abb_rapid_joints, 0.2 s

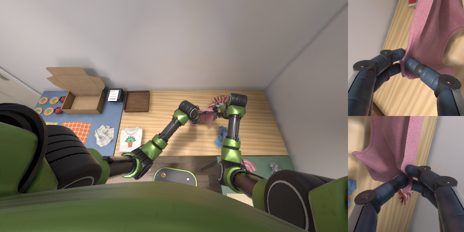R joints 3 7 100 -1 -109 -34, 570 -204 253, 52 31 -79, 69 39 61, 0, tips 0 -4 144, 12 7 148, -12 10 145. L joints -33 6 96 16 -84 44, 543 -79 252, 71 -18 -68, -69 -39 -61, 1, tips 0 7 144, 12 -9 148, -12 -12 146. Torso joints 838. Base. Head 9 63. Camera 96 8 1024, 45 7 -89, 15 -99 0
T_ROB_R: MoveAbsJ [3.3,6.8,99.9,-0.9,-109.0,-33.8], vmax, fine, tool0;
T_ROB_R: g_MoveTo 0.0;
T_ROB_R: Set_thumb [0.0,-3.7,144.4];
T_ROB_R: Set_index [11.5,7.4,148.0];
T_ROB_R: Set_middle [-11.5,9.8,144.7];
T_ROB_L: MoveAbsJ [-33.3,6.1,96.3,15.8,-84.4,44.2], vmax, fine, tool0;
T_ROB_L: g_MoveTo 0.5;
T_ROB_L: Set_thumb [0.0,7.4,144.4];
T_ROB_L: Set_index [11.5,-8.8,147.9];
T_ROB_L: Set_middle [-11.5,-11.6,145.7];
Set_torso [838.0];
Set_base [0.0,0.0,0.0];
Set_head [8.7,63.0];

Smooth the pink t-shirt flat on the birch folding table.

T_ROB_R: MoveAbsJ [3.1,6.7,100.2,-1.0,-109.1,-33.6], vmax, fine, tool0;
T_ROB_R: Set_thumb [0.0,23.6,126.1];
T_ROB_R: Set_index [11.5,-19.6,132.4];
T_ROB_R: Set_middle [-11.5,-8.7,135.8];
T_ROB_L: MoveAbsJ [-33.2,5.8,96.7,15.8,-84.5,44.1], vmax, fine, tool0;
T_ROB_L: g_MoveTo 0.0;
T_ROB_L: Set_thumb [0.0,-21.3,126.1];
T_ROB_L: Set_index [11.5,18.1,132.8];
T_ROB_L: Set_middle [-11.5,10.1,134.7];
Set_base [-2.0,5.0,0.2];
